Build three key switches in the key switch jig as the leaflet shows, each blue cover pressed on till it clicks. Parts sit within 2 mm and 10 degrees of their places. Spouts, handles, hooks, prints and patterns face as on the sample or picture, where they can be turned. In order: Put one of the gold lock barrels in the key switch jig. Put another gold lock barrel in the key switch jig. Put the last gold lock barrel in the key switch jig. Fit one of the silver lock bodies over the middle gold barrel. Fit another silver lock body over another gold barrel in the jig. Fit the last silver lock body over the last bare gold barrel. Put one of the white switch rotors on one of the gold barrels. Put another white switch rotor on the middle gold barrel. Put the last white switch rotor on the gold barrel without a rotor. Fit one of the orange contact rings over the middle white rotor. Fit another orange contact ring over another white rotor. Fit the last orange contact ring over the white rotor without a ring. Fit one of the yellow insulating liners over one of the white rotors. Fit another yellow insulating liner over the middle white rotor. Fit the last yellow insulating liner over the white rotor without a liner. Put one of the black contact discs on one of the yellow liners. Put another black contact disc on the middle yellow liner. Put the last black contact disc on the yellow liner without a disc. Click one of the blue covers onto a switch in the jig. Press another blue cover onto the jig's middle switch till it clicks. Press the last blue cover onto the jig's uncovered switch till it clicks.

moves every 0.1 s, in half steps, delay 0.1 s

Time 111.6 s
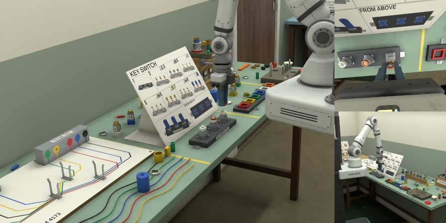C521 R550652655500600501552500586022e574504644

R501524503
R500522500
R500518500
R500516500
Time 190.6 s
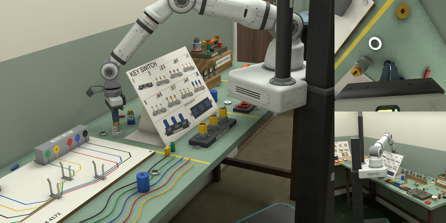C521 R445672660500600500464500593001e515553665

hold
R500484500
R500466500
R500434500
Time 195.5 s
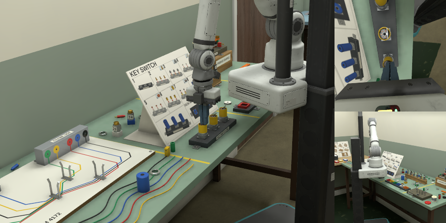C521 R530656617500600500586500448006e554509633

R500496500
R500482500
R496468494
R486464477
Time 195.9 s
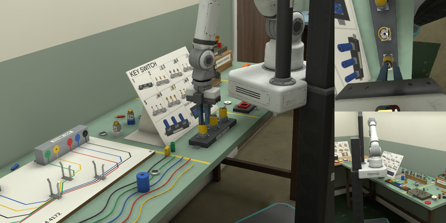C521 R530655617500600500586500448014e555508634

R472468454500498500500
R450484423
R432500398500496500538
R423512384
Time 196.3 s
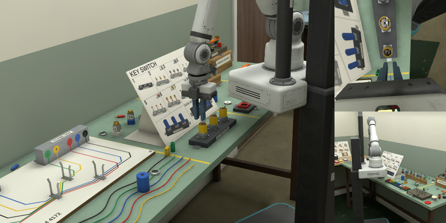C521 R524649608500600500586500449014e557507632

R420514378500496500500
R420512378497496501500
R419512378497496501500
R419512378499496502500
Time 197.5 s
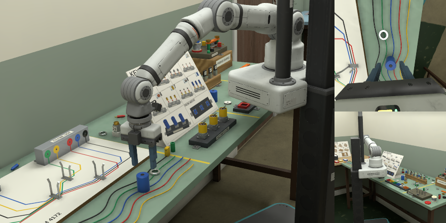C521 R481656542501600500590500455052e541562602

hold
hold
hold
R500498500498494499500
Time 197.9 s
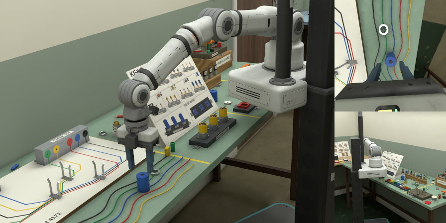C521 R479657539500600500590500456052e541566601

R500500500498484499500
R500500500500466500500
R500502500500452500500
R502502501500438500500
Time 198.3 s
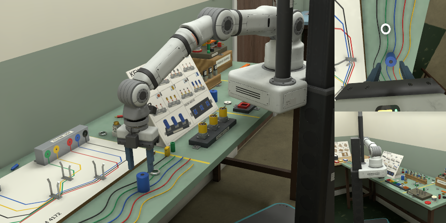C521 R479657539500600500594500467052e541566601

R501500503500432500500
R502500501500430500500
R502500501500430500500
R502502501498428499500
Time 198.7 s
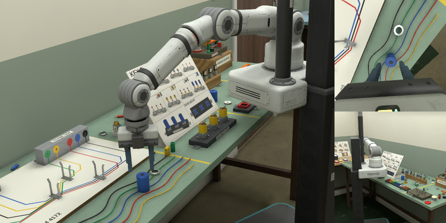C521 R479657539500600500599500511052e541566601

R502500501498430499500
R501502503500440500500
R500502500500452500500
R500500500500466500500
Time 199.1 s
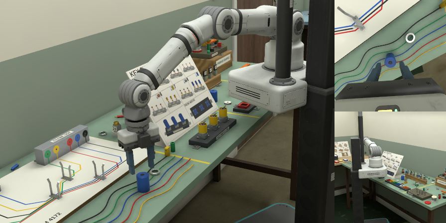C521 R480657540500600500583500555052e541565601

R500502500500478500500
R502514501
R502532501
R500548500500500500500
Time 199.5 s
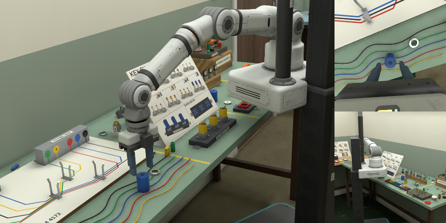C521 R480659539500600500572500569052e541566601

R498552499
R499544502
R500526500500500500474
R500510500
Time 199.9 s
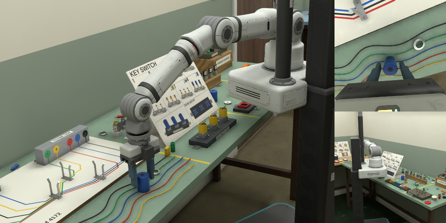C521 R480668539500600500572500569052e540573600

hold
hold
hold
hold
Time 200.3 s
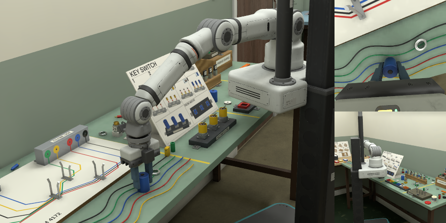C521 R480670539500600500572500569037e540575600

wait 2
R500486500
R500468500
R500438500
R501420503
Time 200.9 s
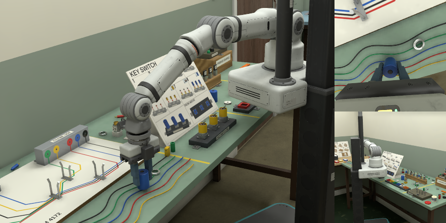C521 R480666539500600500572500569036e540572600

R506416511
R514432523500498500500
R530454549500496500500
R547474576501492498500
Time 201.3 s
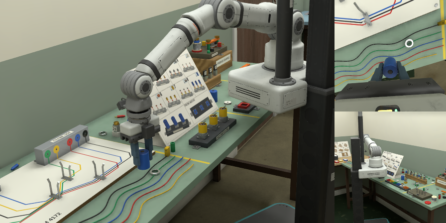C521 R482651542499600500571501570036e542557602

R561486599501490498500
R569490611501490498500
R571492616500490500500
R573492617501490498500
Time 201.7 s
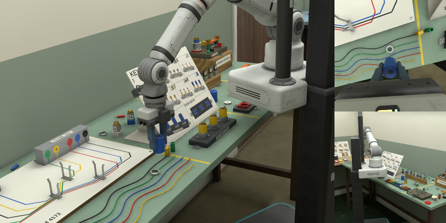C521 R494648562500600499567501574036e546534611

R573492617503488499500
R573492617503488499500
R571492616503490499500
R571492616501490498500
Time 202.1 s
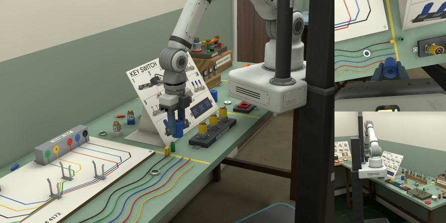C521 R508646585499600499561501580036e552517622

R570492613501490498500
R569492611501490498500
R560492596503490499500
R548494578502492501500
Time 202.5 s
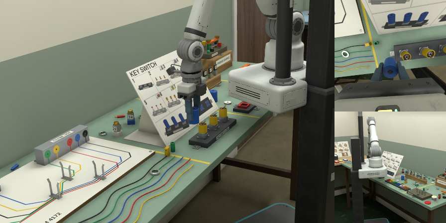C521 R522645608500600499555501584036e558506633

R532496552500494500500
R521498533
R509498515
hold
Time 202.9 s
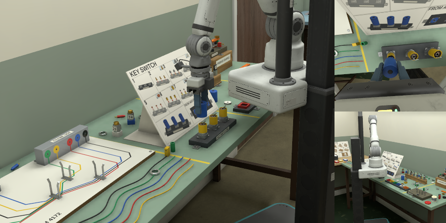C521 R528644618500600499552501585036e561502639

hold
R500500500
hold
R500504500
R500512500
R500520500
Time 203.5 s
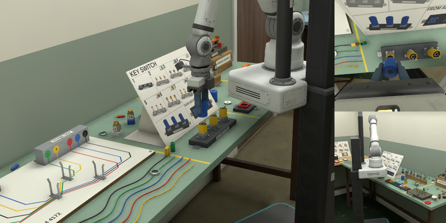C521 R528644618500600500552500585036e561501639

R500524500
R500524500
R501522498
R500524500
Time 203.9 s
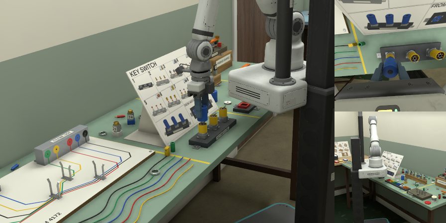C521 R528649618500600500552500585036e558504637

R500526500
R500528500
R500528500
R500528500
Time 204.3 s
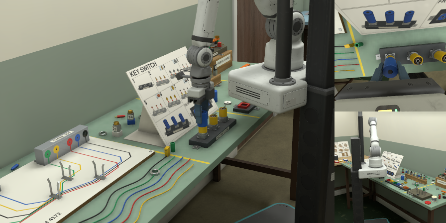C521 R528654618500600500552500585036e554508635

R500528500
R500524500
R500516500
hold
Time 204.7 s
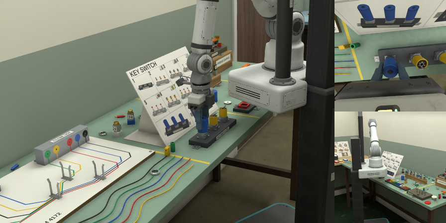C521 R528660618500600500552500585036e550512633

hold
hold
hold
R502506501
R500512500
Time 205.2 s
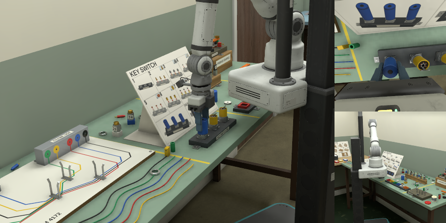C521 R528660618500600500552500585036e550513632

R500516500
R500522500
R500526500
R500528500
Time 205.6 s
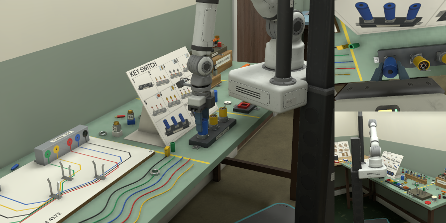C521 R528661618500600499552501585036e549513632

hold
hold
hold
R500510500
R500502500502500501512
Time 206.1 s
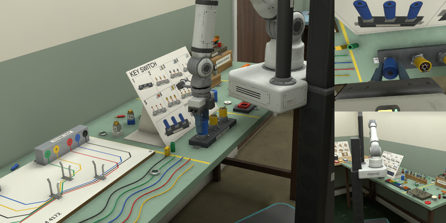C521 R528662618500600499552501585036e549514631

R502500501
R502500501500500500500
hold
R497496501
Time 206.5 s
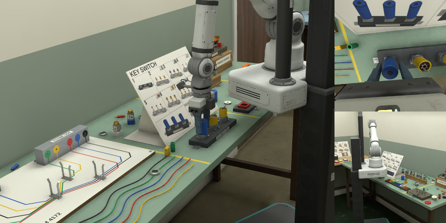C521 R528662618500600500552500585048e549514631

R498484499
R498464499
R500430500
R500402504500500500504
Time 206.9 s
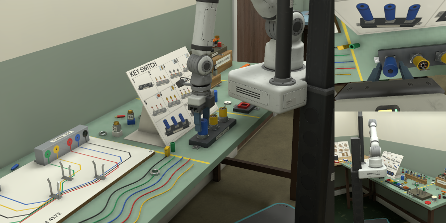C521 R528659618500600500552500585048e551512633

R492392518500506500500
R482398538501514498500
R467406564501524498500
R457406584500530500500
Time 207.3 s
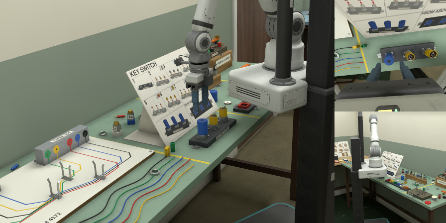C521 R527639621500600500556500583052e564498643

R453406598500534500500
R454406600500536500500
R456408601503536499500
R456408601503536499500
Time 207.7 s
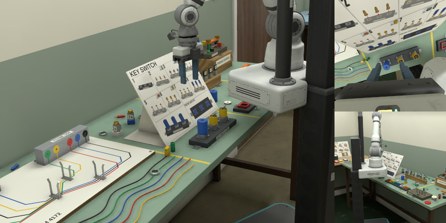C521 R518620640500600499573501568052e574490659

R455408603502536501500
R455412603502536501500
R458430606502536501500
R459454609503538499500
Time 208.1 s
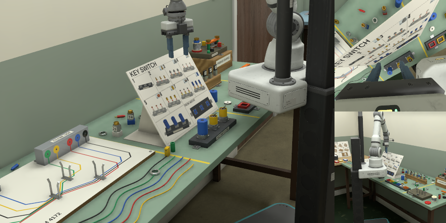C521 R509601660500600499588501548052e583486668

R457480621501542498500
R455496631500544500500
R459504630502544501500
R464510617502540501500
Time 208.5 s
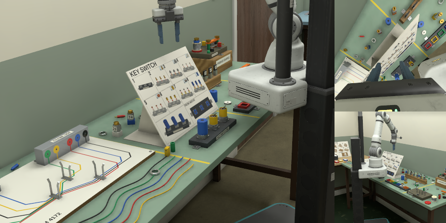C521 R501595684500600499598500521052e579487675

R475534591502532501500
R482564570502524501500
R485600557503518499500
R488622551502516501500
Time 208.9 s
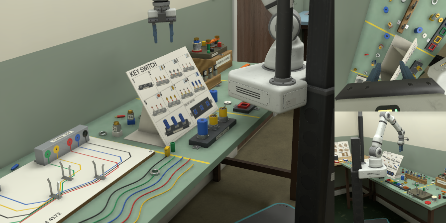C521 R496601704500600499600500498052e570492683

R490636550500516500500
R493636549500516500500
R494636547502516501500
R492632544502516501500
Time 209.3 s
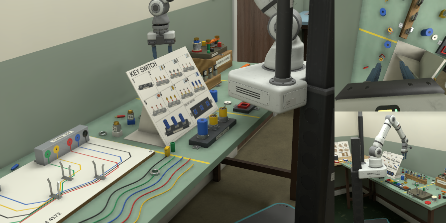C521 R493627714501600499599499487052e554502692

R496618535502512501500
R498600525500508500500
R499570513
R498544504501502503500
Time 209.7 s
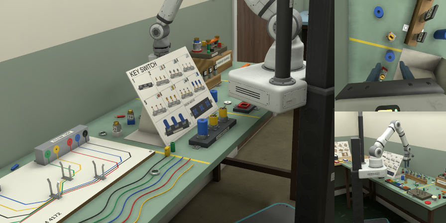C521 R492651722501600500598499478052e541517701

R500520500
hold
R500498500500500500500
R500498500
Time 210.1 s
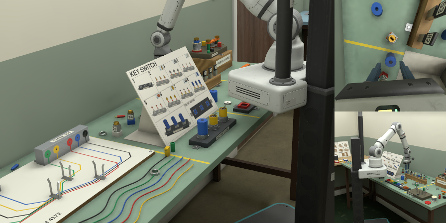C521 R492657722500600500597500477052e539521703

hold
R500508500
R502524501
R502542501
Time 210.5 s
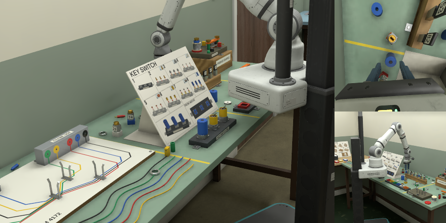C521 R492658722500600500597500477052e538521703

R502556501
R502554501
R502538501
R500518500
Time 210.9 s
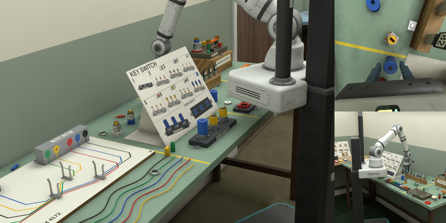C521 R493667723500600500597500477052e534528705

hold
hold
R500500500500500500473
hold
